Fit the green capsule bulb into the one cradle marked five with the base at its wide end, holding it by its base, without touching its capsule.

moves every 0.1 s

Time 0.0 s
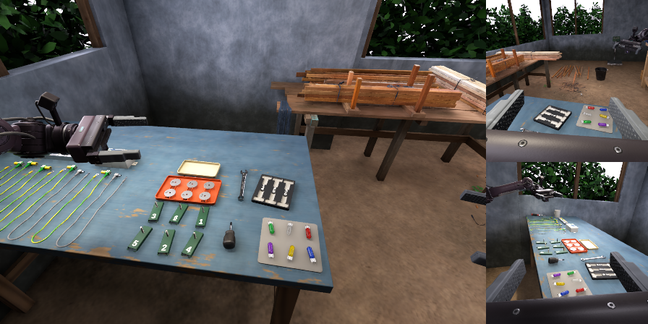C537 R591572309411507546544482588110e626571199 L443562361598507518517514403110e376571268

R500499498 L500499498
hold
Le503505505
Le505510509
Le506510509
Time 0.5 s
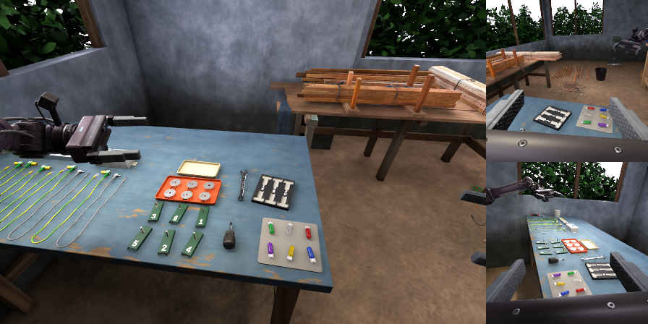C537 R591572309411507546544482588110e626571199 L443562361598507519517514403110e378573270

L500500499e506509509
Le507510510
Le508511511
Le509511511
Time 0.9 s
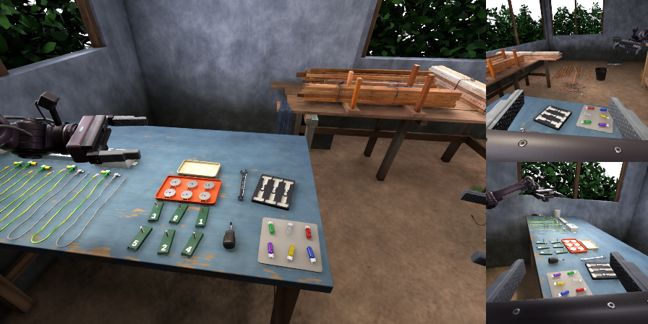C537 R591572309411507546544482588110e626571199 L443562361598507519517514403110e381578274

L502501500499499503460
L509506504496497510460
L515510507493495515460e491475501
L519512508491494517460e492471502
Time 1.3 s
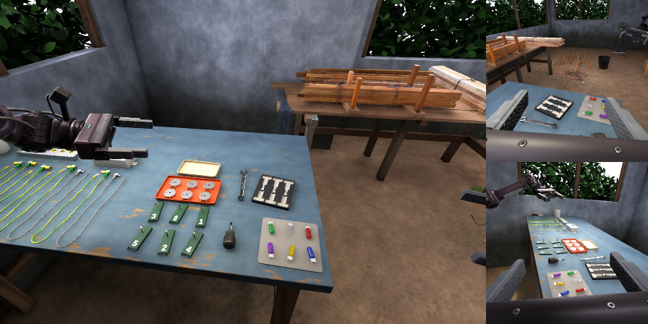C537 R591572309411507546544482588110e626571199 L446565363595521522520511403092e380575275

R500500498 L521513507491493518460
L521514507491492517460
L522516507491490516461
L524516506491489516500
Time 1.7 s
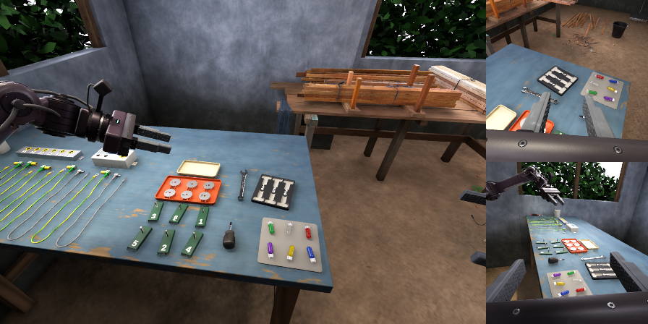C537 R591573309411507546544482588110e626571199 L456572367583548527530503405034e379564279

L527518505490488516500
L534522505489486516500e525505537
L540525504489484517500e529498539
L542525502489482516500e532491539
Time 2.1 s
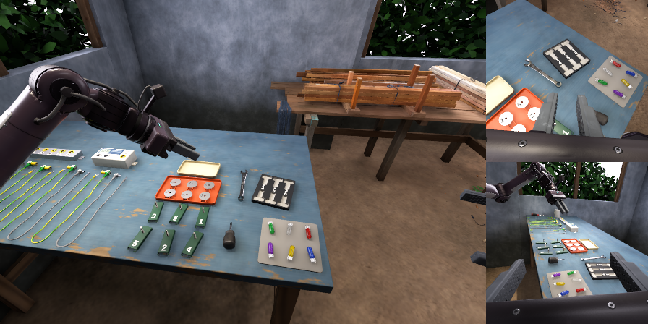C537 R591572309411507546544482588110e626571199 L471582370562571532549497413024e390566295

L543526500489481513500e535488537
L541527498489481510500e537485534
L541529497489481509500e539482531
L539530496489481508500e542482528
